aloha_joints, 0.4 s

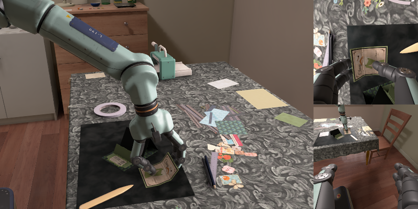R joints -23 18 -9 142 107 25 -75, 474 17 237, 38 66 -65, 87 -50 -1, 152, tips 0 -92 177, 15 90 178, -15 90 178. L joints 11 61 -61 72 26 53 5, 560 716 29, 3 20 -98, -12 -97 -21, 43, tips 0 30 175, 15 -36 177, -15 -35 177. Torso joints 483. Camera 1233 421 549, -84 35 -41, 39 92 -1
[0.198, 1.058, -1.056, 1.258, 0.448, 0.917, 0.084, 0.28, 0.000, 0.030, 0.175, 0.015, -0.036, 0.177, -0.015, -0.035, 0.177, -0.398, 0.312, -0.158, 2.476, 1.875, 0.433, -1.316, 1.00, 0.000, -0.092, 0.177, 0.015, 0.090, 0.178, -0.015, 0.090, 0.178, 0.483]

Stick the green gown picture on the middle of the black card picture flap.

[0.150, 1.057, -1.078, 1.320, 0.473, 0.826, 0.116, 0.44, 0.000, 0.047, 0.177, 0.015, -0.041, 0.179, -0.015, -0.046, 0.178, -0.398, 0.312, -0.158, 2.475, 1.874, 0.434, -1.316, 1.00, 0.000, -0.092, 0.177, 0.015, 0.090, 0.178, -0.015, 0.090, 0.178, 0.483]
